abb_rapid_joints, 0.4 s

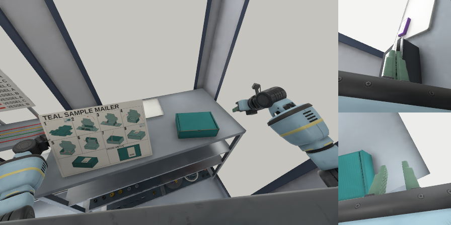R joints 43 50 -23 93 47 -75 18, 566 -435 160, 58 0 -81, -1 -100 -1, 30. L joints 31 28 17 59 94 -59 -152, 593 466 99, 85 -49 -18, -32 -20 -93, 0. Torso joints 518. Base. Head -5 42. Camera 93 -7 599, 74 -6 -67, -9 -100 0
T_ROB_R: MoveAbsJ [43.1,50.4,-23.2,92.9,47.4,-74.8,18.3], vmax, fine, tool0;
T_ROB_R: g_MoveTo 30.4;
T_ROB_L: MoveAbsJ [31.4,28.1,17.3,58.9,93.5,-59.0,-152.3], vmax, fine, tool0;
T_ROB_L: g_MoveTo 0.3;
Set_torso [518.1];
Set_base [0.0,0.0,0.0];
Set_head [-4.9,42.0];

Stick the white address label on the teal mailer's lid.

T_ROB_R: MoveAbsJ [43.1,50.4,-23.2,92.8,47.4,-74.8,18.3], vmax, fine, tool0;
T_ROB_L: MoveAbsJ [35.5,33.0,16.2,60.5,91.9,-61.5,-144.3], vmax, fine, tool0;
T_ROB_L: g_MoveTo 3.2;
